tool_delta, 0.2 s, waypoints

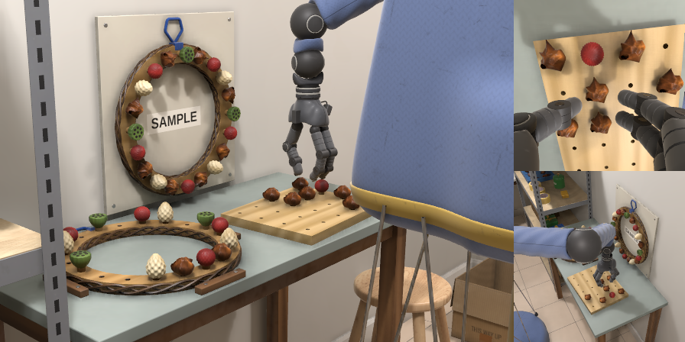R 129 446 1766, 2 100 -3, 68 -3 -73, 45, tips 0 -34 177, 15 33 178, -15 33 178. Base. Camera 546, 0 25 97, 100 0 0

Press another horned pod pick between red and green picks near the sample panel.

R501498508501501502499t500500500i500501500m500500500
